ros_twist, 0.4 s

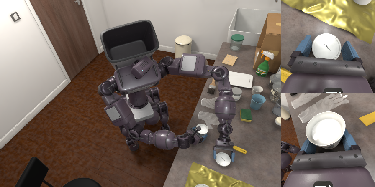R 654 279 27, -32 87 -38, 94 34 -1, 75. L 864 317 36, 70 -41 -58, -50 -87 0, 88. Camera 1272 -187 1205, -69 12 -71, 30 95 -12

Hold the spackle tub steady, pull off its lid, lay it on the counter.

right_twist: {linear: {x: 0.001, y: -0.001, z: 0.000}, angular: {x: 0.00, y: 0.00, z: 0.00}}
right_gripper: {position: 0.094}
left_twist: {linear: {x: 0.004, y: 0.000, z: -0.015}, angular: {x: 0.00, y: 0.01, z: 0.00}}
left_gripper: {position: 0.094}
